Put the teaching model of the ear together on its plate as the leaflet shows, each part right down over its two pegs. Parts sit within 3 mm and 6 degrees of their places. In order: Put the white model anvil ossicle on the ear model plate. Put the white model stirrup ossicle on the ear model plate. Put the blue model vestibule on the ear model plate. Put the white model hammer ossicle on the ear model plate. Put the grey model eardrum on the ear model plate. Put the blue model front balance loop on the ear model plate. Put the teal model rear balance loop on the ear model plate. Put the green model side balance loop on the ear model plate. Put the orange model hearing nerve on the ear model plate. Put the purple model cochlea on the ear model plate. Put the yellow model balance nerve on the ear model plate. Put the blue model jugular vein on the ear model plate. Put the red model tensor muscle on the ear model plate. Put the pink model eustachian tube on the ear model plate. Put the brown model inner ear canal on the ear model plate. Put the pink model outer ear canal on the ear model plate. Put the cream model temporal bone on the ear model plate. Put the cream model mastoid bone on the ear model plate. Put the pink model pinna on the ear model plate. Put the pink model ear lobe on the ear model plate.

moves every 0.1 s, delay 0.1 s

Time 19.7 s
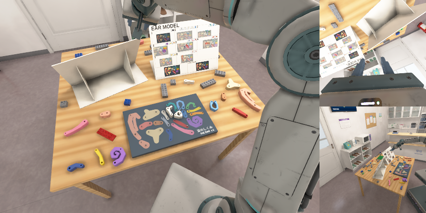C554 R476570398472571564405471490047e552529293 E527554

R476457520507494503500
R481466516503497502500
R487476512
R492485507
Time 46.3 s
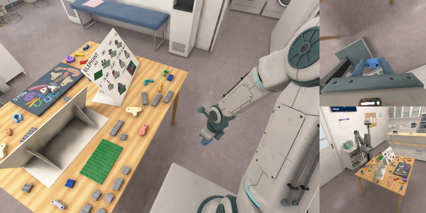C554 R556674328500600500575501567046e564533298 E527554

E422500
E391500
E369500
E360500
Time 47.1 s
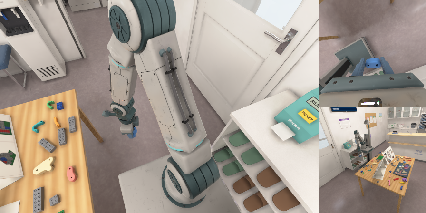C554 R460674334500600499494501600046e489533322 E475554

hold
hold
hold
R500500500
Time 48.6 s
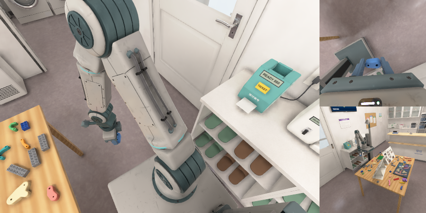C554 R448674328500600499481501598046e477533320 E468554

B459501465
B455502459
B452502454
B448502452
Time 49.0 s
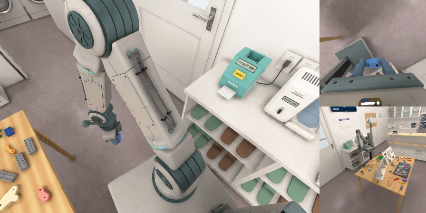C554 R448674328500600499481501598046e477533320 E468554

R500499500 B444503450
B440503445
B438503443
R500500500 B435504442
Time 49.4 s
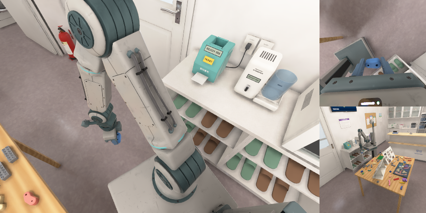C554 R448674328500600499481501598046e477533320 E468554

B433504438
B431504437
B429504437
B427505434
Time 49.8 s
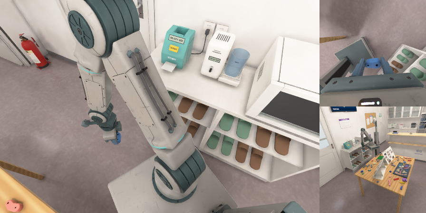C554 R448674328500600499481501598046e477533320 E468554

B427505432
B426505433
B425505434
B425505432
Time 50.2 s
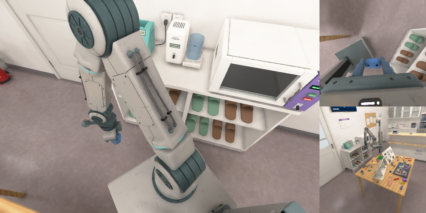C554 R448674328500600499481501598046e477533320 E468554

B426505432
B426505433
R500500500 B427505434
B428505435
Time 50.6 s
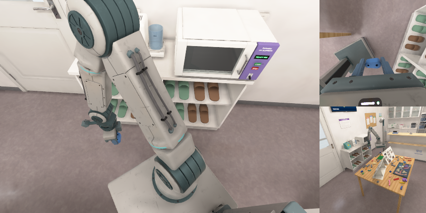C554 R448674328500600499481501598046e477533320 E468554

B430505437
B432505440
B434505442
B436504444
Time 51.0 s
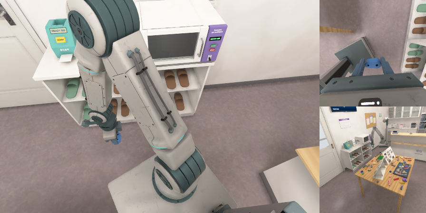C554 R448674328500600499481501598046e477533320 E468554

B439504447
B443504450
B446503453
B450503458
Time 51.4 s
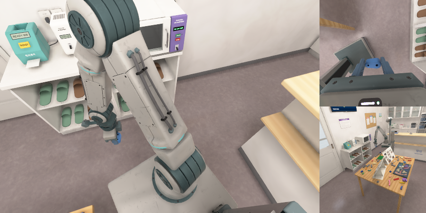C554 R448674328500600500481500598046e477533320 E468554

B453503461
R499500500 B457502464
B462502470
B466501474
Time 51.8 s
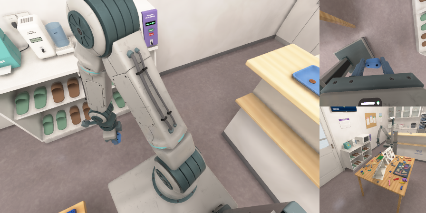C554 R448674328500600499481501598046e477533320 E468554

B470501478
B475501483
R500500499 B480501487
B485501491
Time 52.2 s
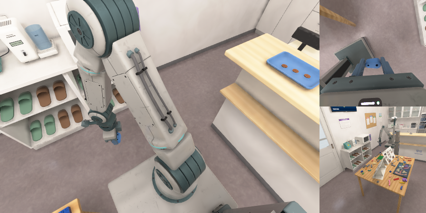C554 R447674328500600500481500598046e477533320 E468554

R500500500 B490500494
B495500497
B499500500
B500500505
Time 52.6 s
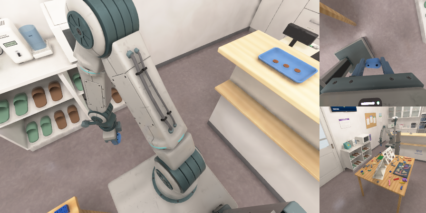C554 R448674328500600500481500598046e477533320 E468554

B499500512
B498500520
B497500528
R499500500 B497500535
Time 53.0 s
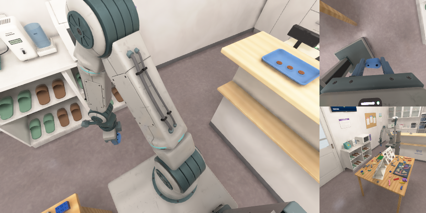C554 R448674328500600499481501598046e477533320 E468554

B496500542
B495500549
R500500499 B495500555
B495500561
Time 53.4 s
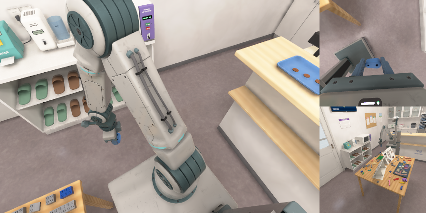C554 R447674328500600499481501598046e477533320 E468554

R500500500500499500500 B494500566
B493500570
B493500575
B493500579
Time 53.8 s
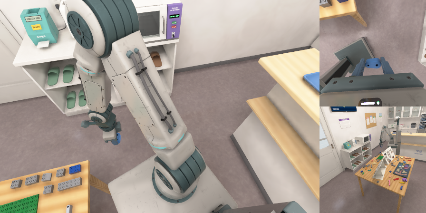C554 R447674327500600499480501598046e477533320 E468554

B492500582
B492500585
R500499499 B492500587
B492500589
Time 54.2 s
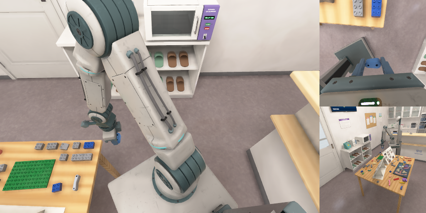C554 R447674327500600499480501598046e477533320 E468554

B491500588
B491500589
B492500588
B492500587
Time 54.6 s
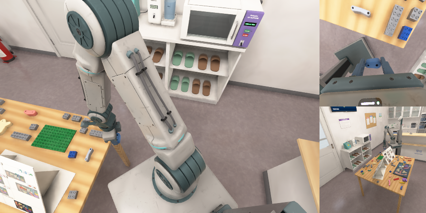C554 R447674327500600499480501598046e477533320 E468554

B492500584
B492500581
B493500578
B493500574
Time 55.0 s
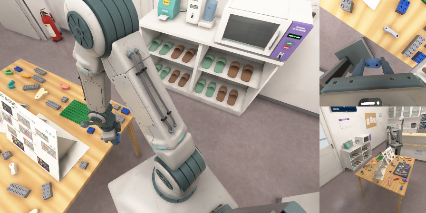C554 R447674327500600499480500598046e477533320 E468554

B493500570
B493500564
B494500559
R501500501 B495500553
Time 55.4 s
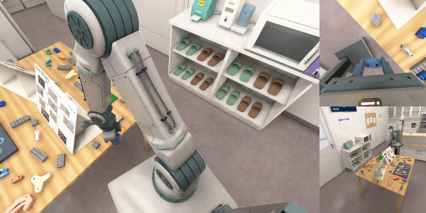C554 R447674327500600500480500598046e477533320 E468554

B496500547
B496500539
B496501532
B497501524
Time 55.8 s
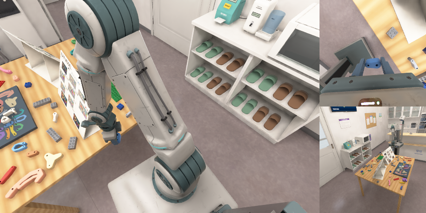C554 R447674327500600499480500598046e477533320 E468554

B498501518
R500500501500501500500 B499501510
hold
hold
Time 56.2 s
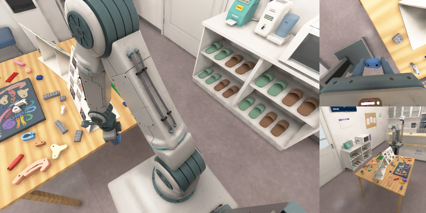C554 R448674328500600500481500598046e477533320 E468554

B500500500
B501500503
B505500509
B510500517
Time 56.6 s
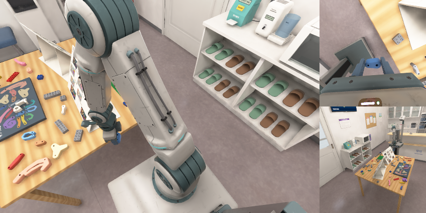C554 R447674328500600500481500598046e477533320 E468554

B514500524
B518500529
B522501536
R499500500 B526501543
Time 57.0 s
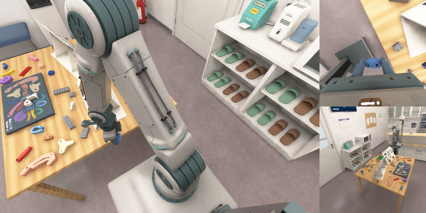C554 R447674328500600500481500598046e477533320 E468554

B529501549
B532501554
B535502562
B538502568
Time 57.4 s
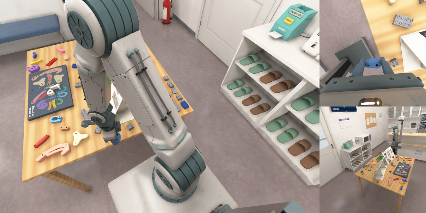C554 R447674328500600500481500598046e477533320 E468554

R500500499 B541502572
B542502575
B543503580
B544503583
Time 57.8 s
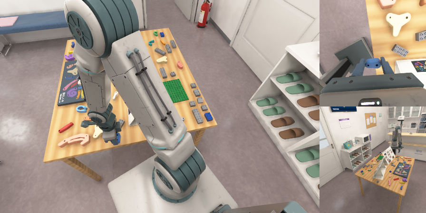C554 R447674327500600499481501598046e477533319 E468554

B545503583
B545503582
B545504583
B544504582
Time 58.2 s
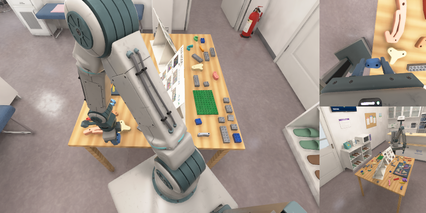C554 R447674327500600499481501598046e477533319 E468554

B543503578
B541503573
B539503571
B537503568
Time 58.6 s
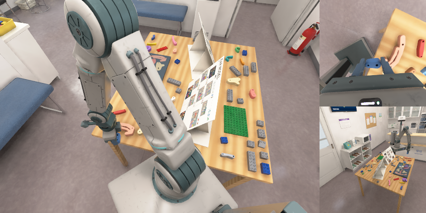C554 R447674327500600499481501598046e477533319 E468554

B534503562
B531502556
B528502548
B524502541
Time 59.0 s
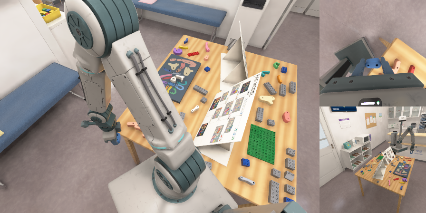C554 R447674327500600499481501598046e477533319 E468554

B520502535
B516501527
B511501519
R501500501 B507501512
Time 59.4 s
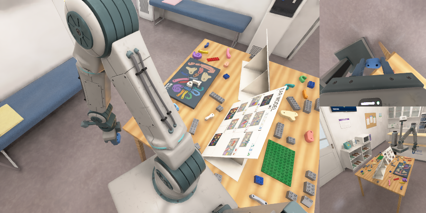C554 R447674327500600500481500598046e477533320 E468554

hold
hold
hold
hold
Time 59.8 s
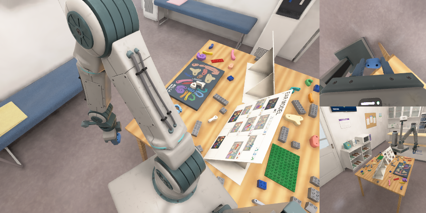C554 R448674327500600500481500598046e477533320 E468554

hold
R509501507 B500500500
R520501516500502500500
R532501528499507500500
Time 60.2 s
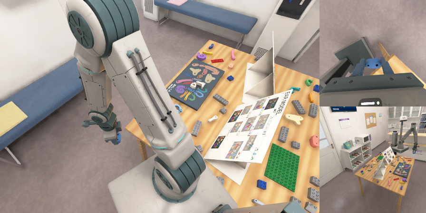C554 R449674329500600500481500598046e478533321 E468554

R540501537500513500500
R546501541500521500500
R548500542500528500500
R548500543500534499500
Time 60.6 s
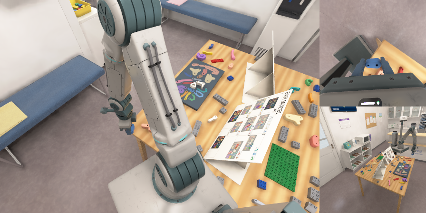C554 R465675343500600499501501600046e489533329 E468554

R548501543501536499500
R547501542501537499500
R548500543500537499500
R548500543500537499500
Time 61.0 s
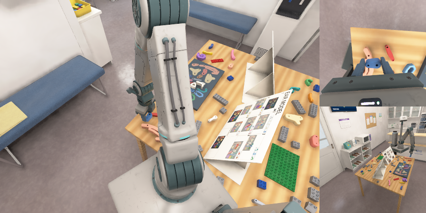C554 R485675362500600499551501586046e503534336 E468554

R548501543501537500500
R547501542501537500500
R547501542500537499500
R548501543500537499500
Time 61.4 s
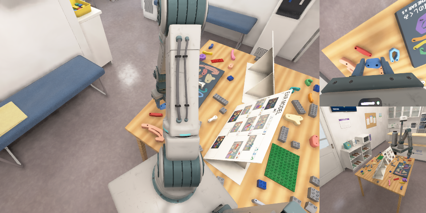C554 R506675381499600499589501545046e514538343 E468554

R548501543501537499500
R548500543501537499500
R547500543500536499500
R547501543500531500500
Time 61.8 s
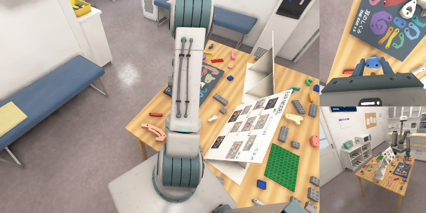C554 R526676401500600499600500490046e520546350 E468554

R547502541501526500500
R542506537501518499500
R534510530500510499500
R521514520500504500500
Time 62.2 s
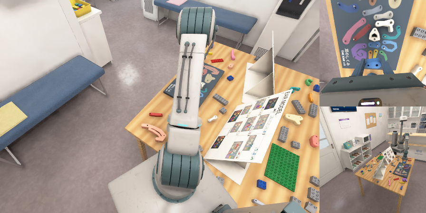C554 R546677419500600499588500453046e526557359 E468554

R511515509501501500500
R503510503
hold
hold
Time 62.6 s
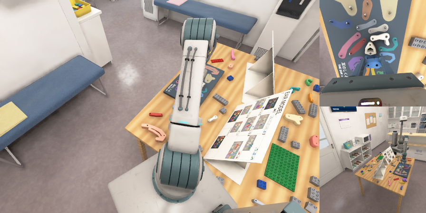C554 R552682424500600499586500449046e530565363 E468554

hold
R498501502
R497504504
R498507503
R499508501
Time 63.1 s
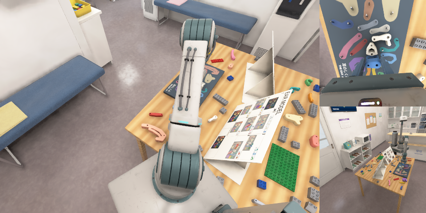C554 R551683425500600500586500450046e530566364 E468554

R500509500
R500510499
R500509499
R500507500
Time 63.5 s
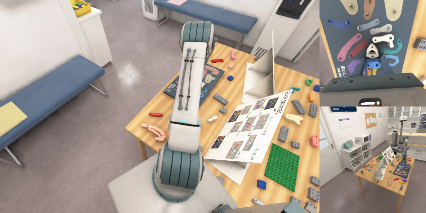C554 R551687425500600500586500450046e530568365 E468554

hold
hold
R500503500500499500510
R500503500500499500506
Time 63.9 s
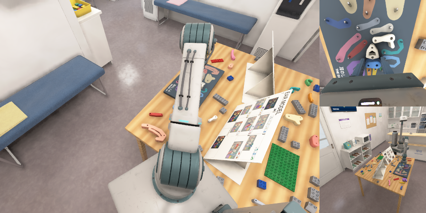C554 R551689425500600500586500450046e530569366 E468554

R500500500
R500490500500501500500
R501479497500500500500
R506475485500497500500
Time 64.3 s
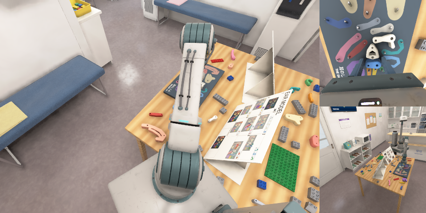C554 R551687425500600500587500450052e530569365 E468554

R512478471500492500526
R519486456500480500500
R524495445499468500500
R526499439499462501500
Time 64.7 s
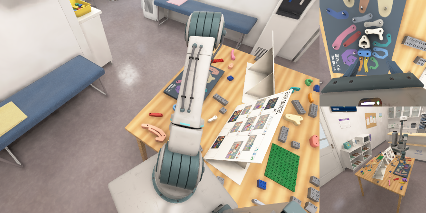C554 R556679414500600500593500464078e534557357 E468554

R525499439500460501500
R525499439500460500500
R524501440499462500500
R521507447499470501500
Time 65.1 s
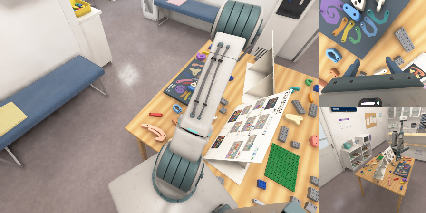C554 R568678388500600500598500521078e548547343 E468554

R518513458500479501500
R511516474500489500500
R505516488
R501511497
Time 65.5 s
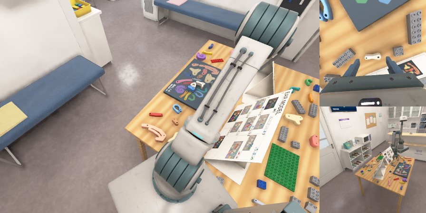C554 R575683370500600500585500552078e559546335 E468554

R501504499500500500500
hold
hold
R500510501
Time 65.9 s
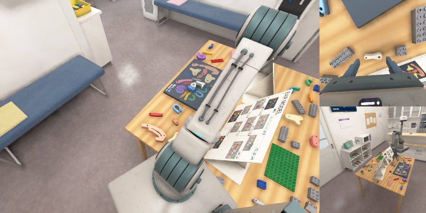C554 R576686369500600500585500553078e560547336 E468554

R500520502
R500522501
R500517500500500500474
R500509499
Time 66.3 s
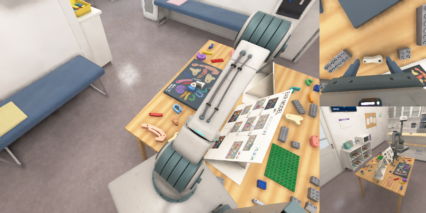C554 R576692369500600500585500553078e562552339 E468554

hold
hold
R500499501
R500488501
R500475501
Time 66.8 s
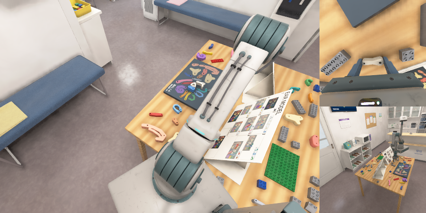C554 R576694369500600500585500553062e563554341 E468554

R499464505500502500500
R499461514500506500500
R497470534499513500500
R495482553499521500500
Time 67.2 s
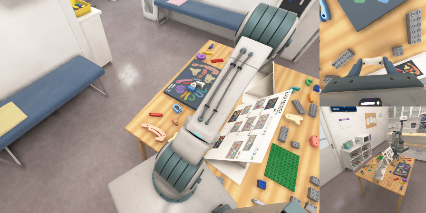C554 R576681372500600500587500549062e558545335 E468554

R495493564500526499500
R495499565500528499500
R495500565501528500500
R495501566501528500500
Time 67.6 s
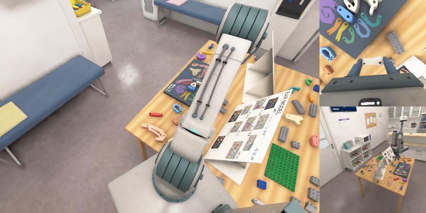C554 R573676397500600499599500515062e549550346 E468554

R495501566501528499500
R494501565501526499500
R494505558501520499500
R496510548501513500500
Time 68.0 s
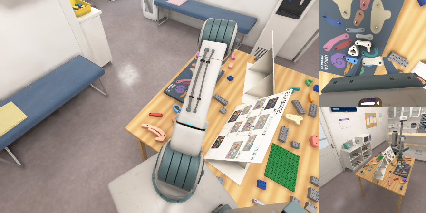C554 R570676425500600499597500474062e543566360 E468554

R498514531501506500500
R500515515
R500510504
R500504501500500500500
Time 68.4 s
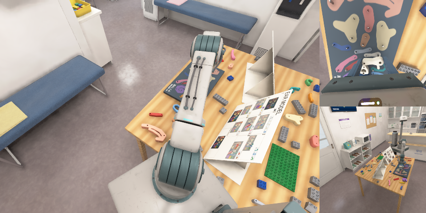C554 R569682440500600500593500463062e541581368 E468554

R500500500
hold
hold
hold
R500502500
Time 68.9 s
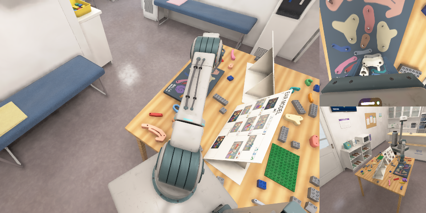C554 R569683440500600500593500463062e541582368 E468554

R500505500
R500508500501500500500
R500508500
R500508499
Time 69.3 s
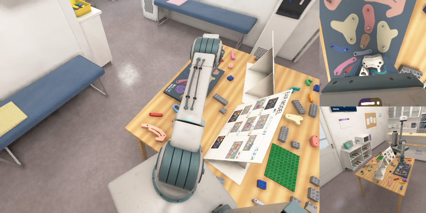C554 R569685440500600500593500463062e541583368 E468554

R499509499
R499510500
R500508500
R500504500
